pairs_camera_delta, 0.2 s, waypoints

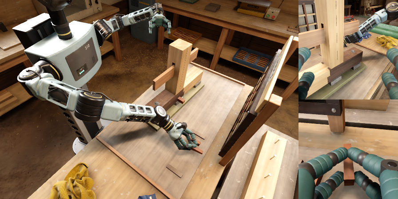R 201 215 787, 75 65 9, -49 65 -58, 0, tips 19 -7 130, 19 6 130, -19 14 132, -19 -12 132. L 63 -411 978, 3 83 -56, -100 0 -4, 95, tips 19 56 131, 19 -55 131, -19 -55 131, -19 55 131. Base. Camera 807, 0 -66 -75

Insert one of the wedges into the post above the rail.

R: position x=-2 y=-26 z=-25 rotation rx=+0.4 ry=-0.1 rz=-0.3 thumb thumb_x=+0 thumb_y=+1 thumb_z=+0 index index_x=+0 index_y=-3 index_z=-1 middle middle_x=+0 middle_y=-6 middle_z=-2 ring ring_x=+0 ring_y=+7 ring_z=-2 | L: position x=+0 y=+0 z=+0 rotation rx=+0.4 ry=+0.1 rz=+0.0 grip=-1 thumb thumb_x=+0 thumb_y=+0 thumb_z=+0 index index_x=+0 index_y=+0 index_z=+0 middle middle_x=+0 middle_y=-1 middle_z=+0 ring ring_x=+0 ring_y=+0 ring_z=+0 | base forward=-1 left=+0 turn_left=+0.0
